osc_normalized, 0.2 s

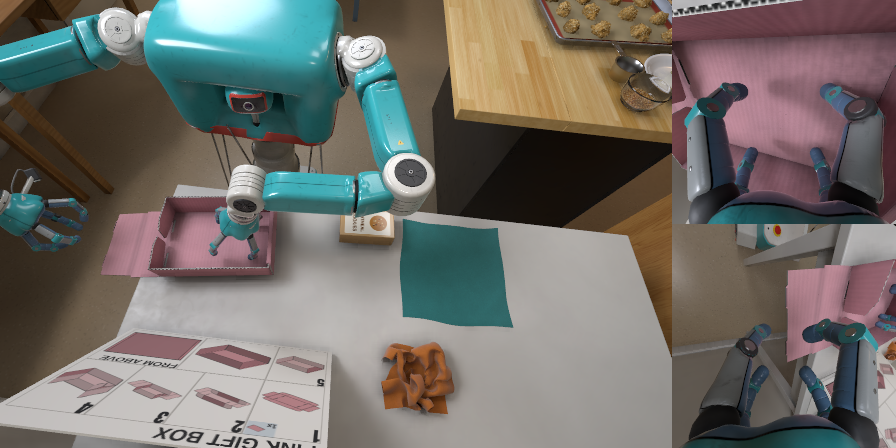R 481 -311 823, -8 50 -86, 61 71 35, 50, tips 0 -29 131, 34 0 115, 0 34 115, -34 0 116. L 429 24 788, 5 -31 -95, -80 56 -23, 100, tips 0 57 123, 57 0 123, 0 -57 123, -57 0 123. Base. Camera 726 267 1488, -47 -1 -88, -12 99 5

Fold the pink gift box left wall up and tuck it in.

[0.000, 0.000, 0.000, 0.000, 0.000, 0.000, -1.00, 0.000, -0.102, -0.027, 0.106, 0.000, -0.002, 0.000, 0.106, -0.002, -0.105, 0.000, -0.004, 0.000, 0.000, 0.000, 0.000, 0.000, 0.000, -0.57, 0.000, 0.000, 0.000, 0.000, 0.000, 0.000, 0.000, 0.000, 0.000, 0.000, 0.000, 0.000, 0.000, 0.000, 0.000]
